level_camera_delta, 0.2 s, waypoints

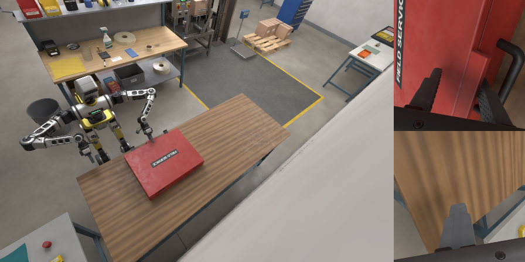R -625 1366 639, 40 76 -51, 47 -64 -60, 0. L -217 1413 891, 45 69 -56, -43 72 54, 48. Base. Camera 1512, 11 80 59, 99 -13 0

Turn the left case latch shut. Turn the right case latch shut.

R512505513499500499500 L496494505500500500500 B500500500
